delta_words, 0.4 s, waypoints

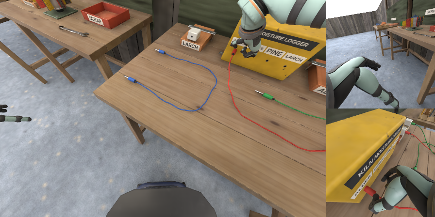R 311 280 443, -7 81 58, 83 37 -42, 24, tips 13 14 91, 13 63 91, 6 37 59. L -438 306 165, 19 81 55, 93 3 -37, 81, tips 13 10 103, 18 -89 104, 3 -89 105. Base. Camera 357, 1 85 52, 100 -1 0

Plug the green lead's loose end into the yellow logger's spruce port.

R right 38 up 22 near 63 tipnear 1 ccw 24 tipright 7 close 1t500501500i500500500m500500503 L right 0 B500500500
